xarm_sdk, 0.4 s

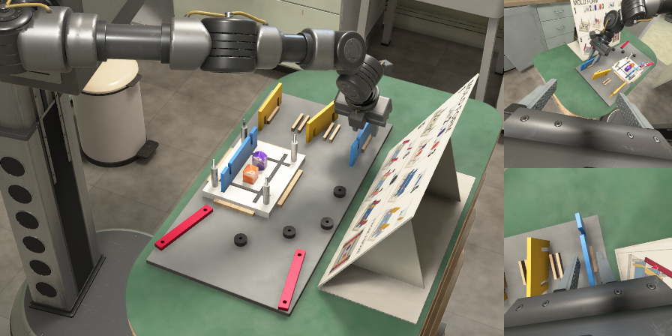R 662 88 59, 6 38 -92, 99 -16 0, 31. L 511 370 294, 43 -68 -59, -85 -53 0, 110. Base. Camera 821 -1314 1246, -21 70 -68, 96 28 -1
right.set_servo_cartesian([661.9, 87.5, 58.9, -179.8, -22.9, 80.7])
right.set_gripper_position(243)
left.set_servo_cartesian([510.6, 370.5, 294.4, -179.9, -53.9, -57.8])
left.set_gripper_position(850)
base.move(0.0, 0.0, 0.0)

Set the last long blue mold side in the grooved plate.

right.set_servo_cartesian([662.3, 87.8, 55.9, -179.9, -22.9, 80.8])
right.set_gripper_position(3)
left.set_servo_cartesian([510.4, 370.3, 294.6, -179.9, -53.9, -57.9])
base.move(0.1, 0.0, 0.0)
